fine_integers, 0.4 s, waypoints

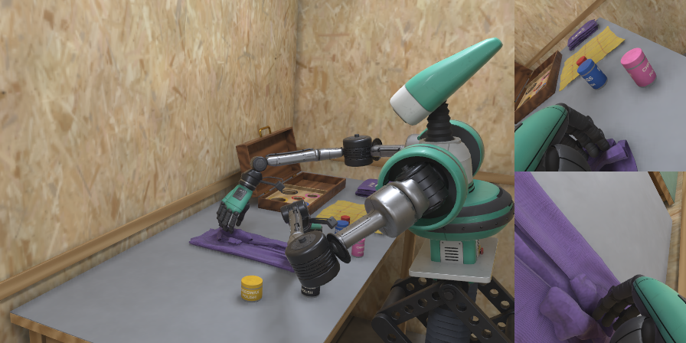R 668 -26 49, 29 -20 -94, 8 98 -18, 32, tips 15 23 124, 21 70 125, 4 70 125, -13 71 122, -28 72 110. L 380 -5 26, 0 -17 -99, -4 98 -17, 24, tips 15 -28 125, 21 -66 125, 4 -67 125, -13 -67 122, -27 -68 109. Base. Camera -141 1411 690, 44 -86 -26, -89 -46 2
66826,-2635,4851,789,28266,-2752,3161,1489,2332,12448,2080,7009,12544,399,6978,12549,-1254,7066,12163,-2751,7216,10957,38027,-457,2567,640,-31289,2676,2365,1464,-2782,12450,2112,-6612,12543,374,-6682,12498,-1256,-6683,12190,-2747,-6836,10882,0,0,0

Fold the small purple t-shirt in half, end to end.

66834,-2820,5333,940,28300,-2630,3374,1488,2182,12447,2090,7084,12520,399,7128,12549,-1254,7216,12163,-2751,7366,10957,38068,-263,3157,714,-31257,2478,2607,1465,-2532,12450,2112,-6862,12543,372,-6835,12496,-1256,-6933,12190,-2747,-7086,10882,10,8,0
